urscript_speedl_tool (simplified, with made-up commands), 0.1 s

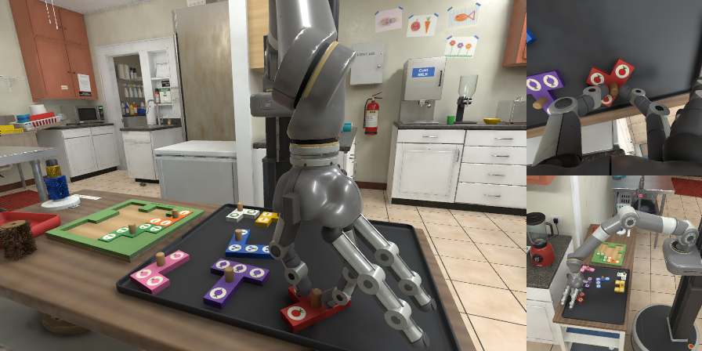R 69 248 320, 4 100 -3, 79 -5 -61, 17, tips 0 -22 176, 30 124 157, 0 18 178, -30 125 157. Base. Camera 292, -1 25 97, 100 3 0

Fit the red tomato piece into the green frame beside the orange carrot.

speedl(in_tool([0.000, 0.000, 0.000, 0.00, 0.00, 0.00]), a=5)
rq_move(255)
set_thumb([0.000, 0.017, 0.000])
set_index([0.000, 0.000, 0.000])
set_middle([0.000, -0.021, 0.000])
set_ring([0.000, 0.000, 0.000])
set_base([0.000, 0.000, 0.00])
